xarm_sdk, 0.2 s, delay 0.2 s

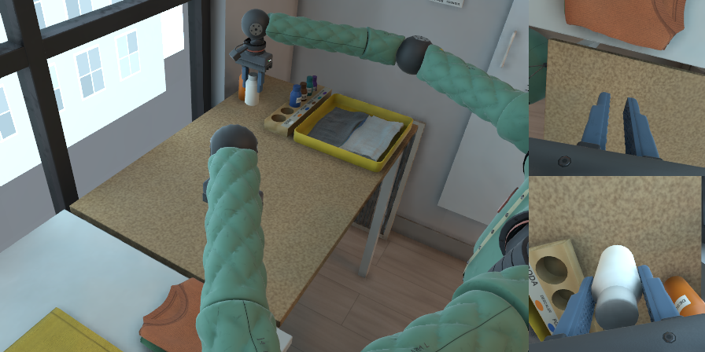R 973 -294 902, 1 -1 -100, 100 0 1, 45. L 617 345 951, 0 -1 -100, 100 0 0, 16. Base. Camera 225 941 1661, 38 -69 -62, -85 -52 6
right.set_servo_cartesian([972.8, -293.6, 902.0, 179.7, 0.5, 90.2])
right.set_gripper_position(347)
left.set_servo_cartesian([617.5, 344.6, 951.5, -179.9, 0.3, 90.3])
left.set_gripper_position(126)
base.move(0.0, 0.0, 0.0)

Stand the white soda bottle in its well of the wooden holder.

right.set_servo_cartesian([936.7, -294.2, 901.4, 179.9, 0.3, 90.2])
right.set_gripper_position(311)
left.set_servo_cartesian([617.3, 344.4, 951.7, -179.9, 0.3, 90.3])
